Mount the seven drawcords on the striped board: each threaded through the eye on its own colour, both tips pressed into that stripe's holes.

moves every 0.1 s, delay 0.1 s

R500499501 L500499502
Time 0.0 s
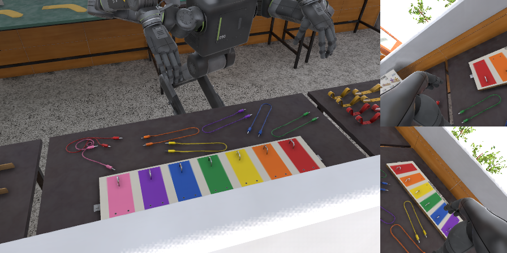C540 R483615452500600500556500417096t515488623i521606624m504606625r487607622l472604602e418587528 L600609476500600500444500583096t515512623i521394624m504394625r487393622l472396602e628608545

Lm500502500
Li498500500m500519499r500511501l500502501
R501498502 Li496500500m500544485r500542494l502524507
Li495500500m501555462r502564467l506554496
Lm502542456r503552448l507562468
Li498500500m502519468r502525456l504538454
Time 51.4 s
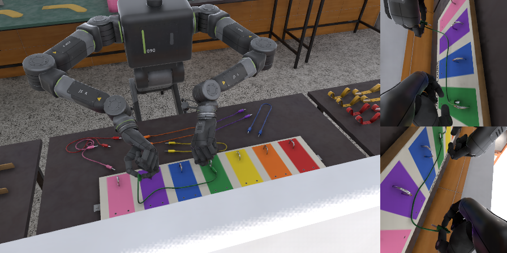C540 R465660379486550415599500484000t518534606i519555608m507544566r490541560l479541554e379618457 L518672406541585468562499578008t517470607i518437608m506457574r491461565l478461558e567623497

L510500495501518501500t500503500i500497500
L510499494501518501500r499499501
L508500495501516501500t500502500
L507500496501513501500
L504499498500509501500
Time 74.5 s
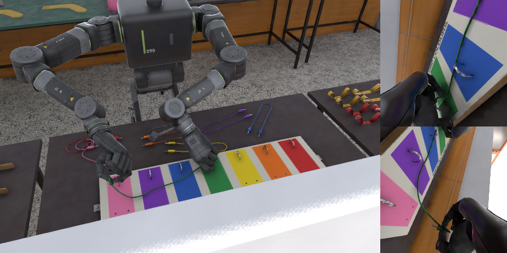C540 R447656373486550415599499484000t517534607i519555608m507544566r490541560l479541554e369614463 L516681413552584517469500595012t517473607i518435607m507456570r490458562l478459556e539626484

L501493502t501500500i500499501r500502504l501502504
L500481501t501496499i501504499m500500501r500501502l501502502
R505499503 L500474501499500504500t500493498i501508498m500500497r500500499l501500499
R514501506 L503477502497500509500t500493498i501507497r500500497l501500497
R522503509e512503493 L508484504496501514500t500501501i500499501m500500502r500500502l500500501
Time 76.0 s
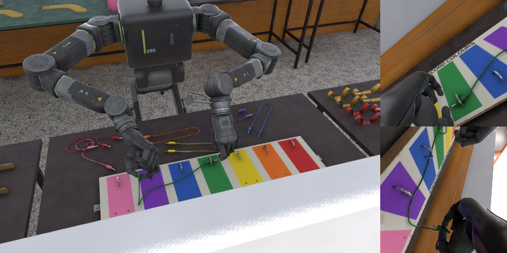C540 R465660379486549414599500484000t517534607i519555608m507544566r490541560l479541554e379619457 L523673415490599497473500596012t518472607i517434608m506457574r490460566l479461560e571631502

L502503502499500504500
hold
L500499501
hold
hold
L497503500499501506500t500499500i500501500
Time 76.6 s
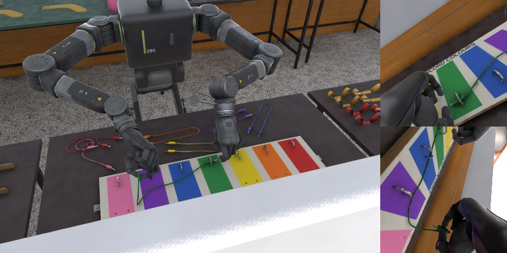C540 R465660379486549414599500484000t517534607i519555608m507544566r490541560l479541554e379619457 L524674415487599497473500596012t518472607i517434608m506457574r490460566l479461560e573632504

L493507499497502511500
L492510498496503514500t500498499i500502499m500500499r500500499l500500499
L492511498496503513500t500499500i500502500m500500501r499500500l501500500
L493513499498502509500t500499499i500502499m500500499r500500499l500500499
L494513500499501504500m500500498r500500498l500500499
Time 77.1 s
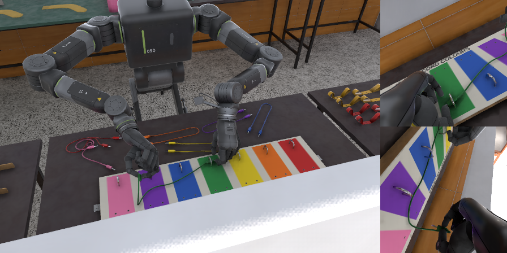C540 R465660379486549414599500484000t517534607i519555608m507544566r490541560l479541554e379619457 L520678414471595493476500597010t518471606i518435608m507457573r490460565l479461559e574638507

L496508500499500502500t500499500i500500501m500500501r500500501l500500501
Lt500500501i500500501l500500501
Lm500500502
hold
hold
hold
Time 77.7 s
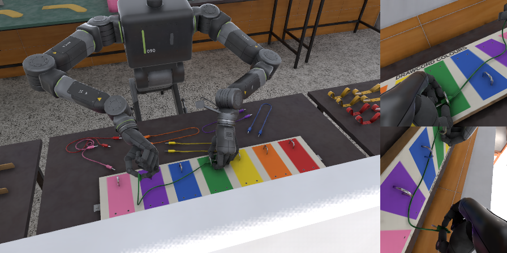C540 R465660379486549414599500484000t517534607i519555608m507544566r490541560l479541554e379619457 L518682414466594492477500597009t518470607i518436608m507457574r490460566l478461560e574641508

hold
L499498501
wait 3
Lt500495500i501506500
hold
hold
Li501506499
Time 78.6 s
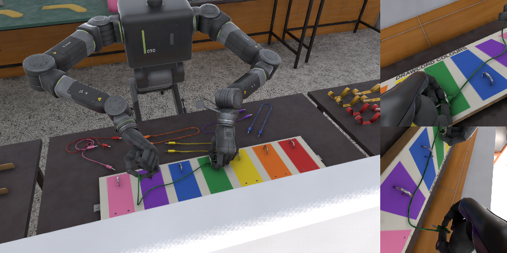C540 R465660379486549414599500484000t517534607i519555608m507544566r490541560l479541554e379619457 L518682414466594492477500597003t518466607i518440608m507457574r490460566l478461560e573641508

Li500500499
Lt500502499i500501499
Lt500501499i500501499m500500498r500500498l501500499
Lm500500497l501500498
Li500502500r500500497
